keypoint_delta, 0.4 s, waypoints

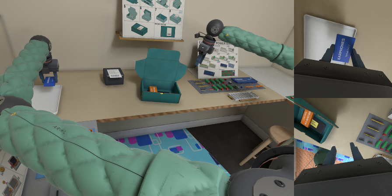R 367 368 996, -11 99 7, 62 1 79, 44. L -461 511 830, -5 98 18, 95 0 30, 51. Base. Camera 600, 7 56 83, 99 -13 0

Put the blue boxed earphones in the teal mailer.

R501500500 L588473514496499498509499508 B500500500
